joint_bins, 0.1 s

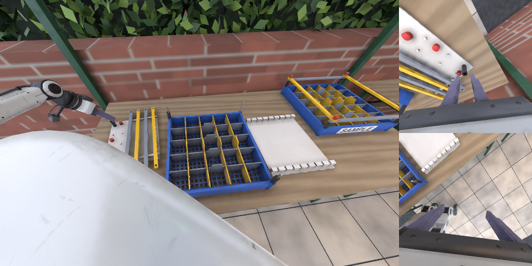R joints 94 77 -66 116 -76 114 47, 350 -370 295, 0 1 -100, -8 -100 -1, 128. L joints 112 115 -120 82 93 -54 -24, 306 715 68, 45 8 -89, -18 98 0, 32. Torso joints 386. Base. Head 33 50. Camera 135 42 550, 54 35 -77, 54 -84 0

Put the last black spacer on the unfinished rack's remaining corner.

128 128 128 128 128 128 128 255 128 128 123 127 129 132 127 63 128 128 128 128 128 128
